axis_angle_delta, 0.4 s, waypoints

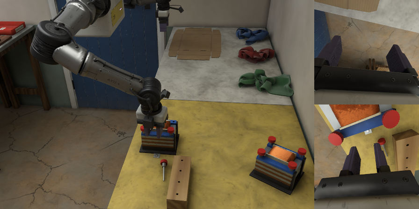R 332 -573 123, 1 13 -99, 98 -18 -1, 31. L 262 364 179, 0 0 -100, 0 -100 0, 94. Base. Camera 488 -1437 793, -13 83 -54, 99 13 -4

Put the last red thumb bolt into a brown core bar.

right position: 3.4 -3.3 -8.2; rotation: 0.38 -0.05 0.92 17.7
left position: 0.0 0.0 0.0
